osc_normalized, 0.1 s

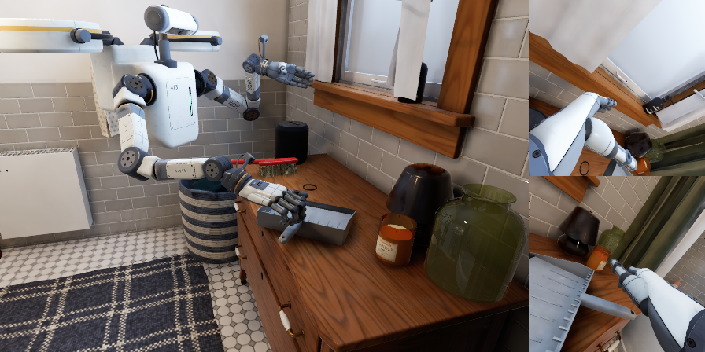R 658 -250 70, 46 13 -88, 89 -4 46, 0, tips 64 96 80, 23 81 105, 5 85 111, -14 78 106, -32 69 92. L 448 248 382, 79 -59 -15, -57 -81 16, 96, tips 15 12 123, 21 -106 124, 4 -106 125, -13 -107 122, -28 -104 102. Camera 943 -883 470, -45 81 -37, 87 49 1

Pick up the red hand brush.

[0.014, -0.008, 0.001, 0.000, -0.006, 0.010, 1.00, 0.000, 0.000, 0.000, 0.000, 0.000, 0.000, 0.000, 0.000, 0.000, 0.000, 0.000, 0.000, 0.000, 0.000, 0.000, 0.000, 0.000, 0.000, 0.000, 0.000, 0.000, -1.00, 0.000, 0.000, 0.000, 0.000, 0.000, 0.000, 0.000, 0.000, 0.000, 0.000, 0.000, 0.000, 0.000, 0.000, 0.000]
